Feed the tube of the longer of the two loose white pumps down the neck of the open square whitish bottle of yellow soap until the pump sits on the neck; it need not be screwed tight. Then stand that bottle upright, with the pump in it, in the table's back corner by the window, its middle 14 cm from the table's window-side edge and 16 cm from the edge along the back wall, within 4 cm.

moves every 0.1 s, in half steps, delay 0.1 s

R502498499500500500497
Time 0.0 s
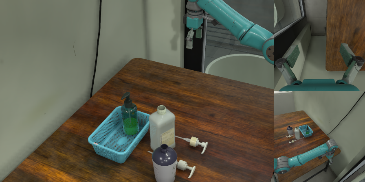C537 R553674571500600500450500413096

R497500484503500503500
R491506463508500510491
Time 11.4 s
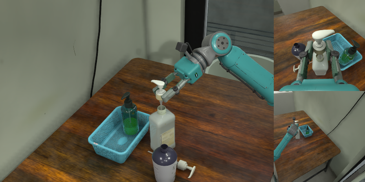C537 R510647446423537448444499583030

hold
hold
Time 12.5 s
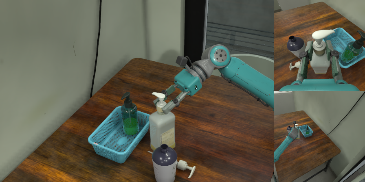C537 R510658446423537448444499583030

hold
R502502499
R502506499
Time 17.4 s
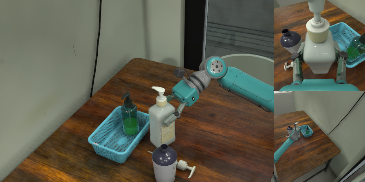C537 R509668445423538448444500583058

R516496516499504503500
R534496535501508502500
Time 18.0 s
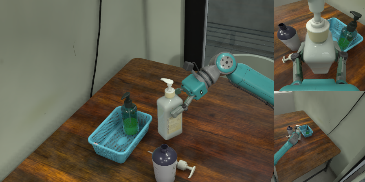C537 R517668457418537456453499588058

R508496607500530500500
R499498606500530500500
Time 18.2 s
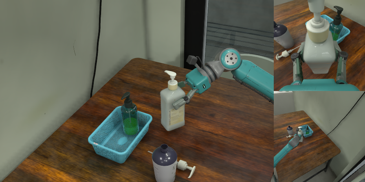C537 R519668468414537465462499593058

R491498605500530500500
R485496607500530500500
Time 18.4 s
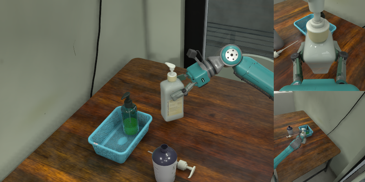C537 R519668480411537474472500596058

R479496607501530502500
R473496605501530502500
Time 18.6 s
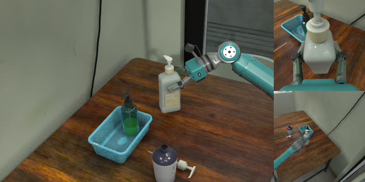C537 R517668492409537484483500599058

R473496603500530500500
R471496604500530500500
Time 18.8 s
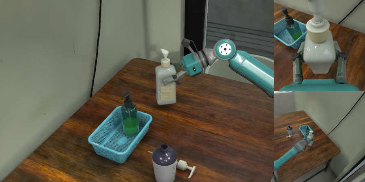C537 R514668503407537494494500600058

R469496604500530500500
R468496602500528500500
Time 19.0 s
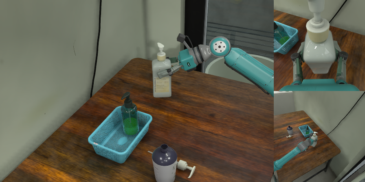C537 R511668515407537504505500600058

R470496602502530499500
R470496602502530499500
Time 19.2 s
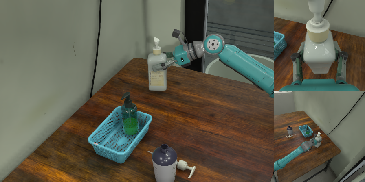C537 R508668526408537514515500599058

R471498597500528500500
R474502590500526500500
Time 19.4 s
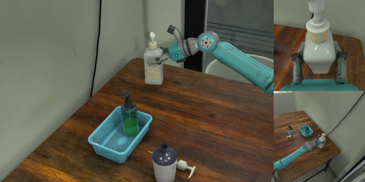C537 R504668537410537524526500597058

R483518561500518500500
R492530531500510500500
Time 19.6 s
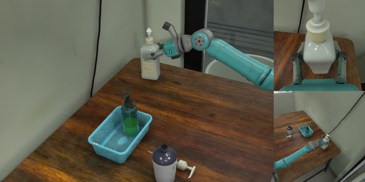C537 R501669548413537532535500594058

R497530510
R501520502
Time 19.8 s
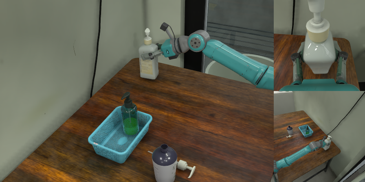C537 R500673551414537536539500592058

R502510499
hold
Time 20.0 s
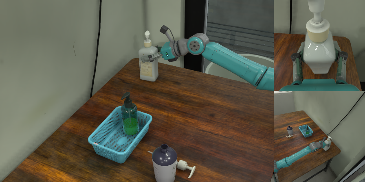C537 R500675552415537536539500592058

hold
R501498497500500500530
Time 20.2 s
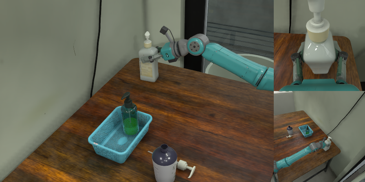C537 R500676552415537536539500592058

hold
hold
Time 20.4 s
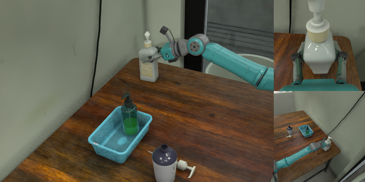C537 R500676552415537536539500592058

hold
hold
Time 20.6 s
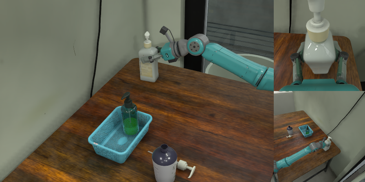C537 R500676552415537536539500592064

hold
hold
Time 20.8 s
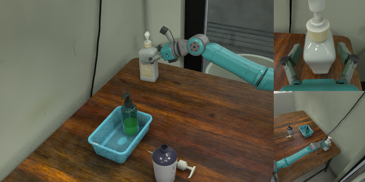C537 R500676552415537536539500592088

hold
R511492496
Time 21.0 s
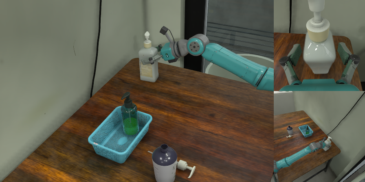C537 R500676552415537536539500592088

R530486487
R551476478
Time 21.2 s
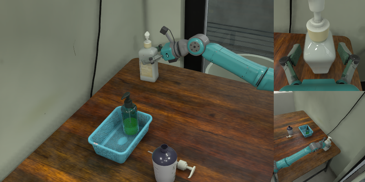C537 R501675551415537536539500592088

R570466471
R577464466
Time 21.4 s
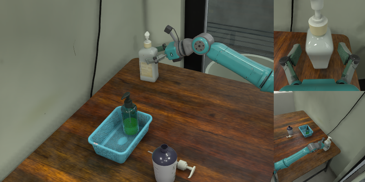C537 R506673549415537536539500592088

R577464466
R567470472
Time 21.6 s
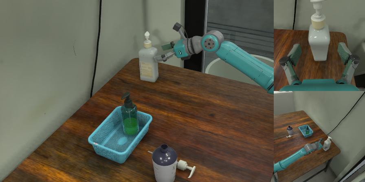C537 R515669545415537536539500592088

R548476481
R528484488
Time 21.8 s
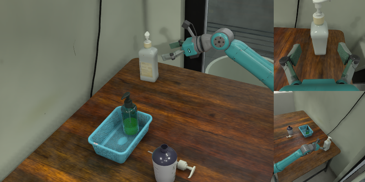C537 R522666542415537536539500592088

hold
hold
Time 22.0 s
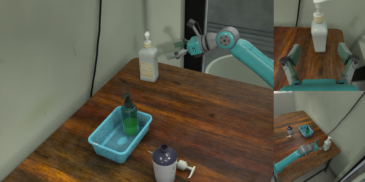C537 R526665541415537536539500592088

hold
hold
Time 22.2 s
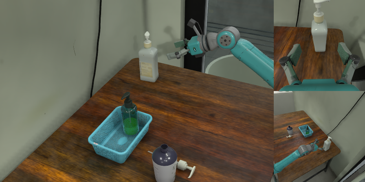C537 R526665541415537536539500592088

hold
hold
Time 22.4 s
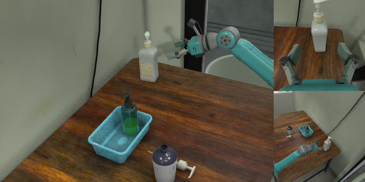C537 R526665541415537536539500592088

hold
hold
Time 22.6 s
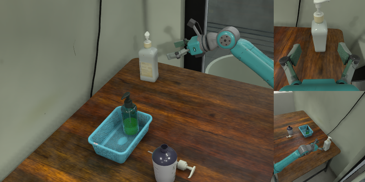C537 R526665541415537536539500592088

hold
hold
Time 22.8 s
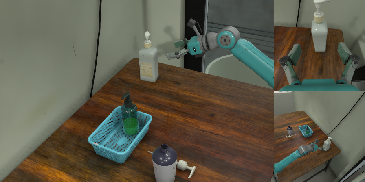C537 R526665541415537536539500592088

hold
hold
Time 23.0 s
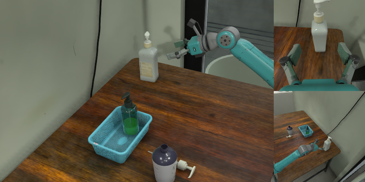C537 R526665541415537536539500592088

hold
hold
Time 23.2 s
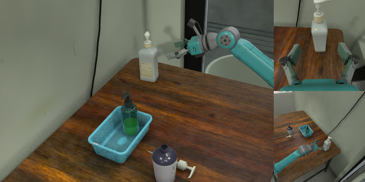C537 R526665541415537536539500592088

hold
hold
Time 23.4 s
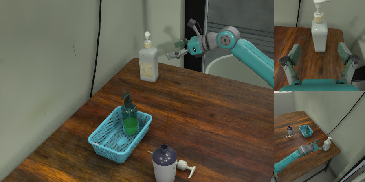C537 R526665541415537536539500592088

done
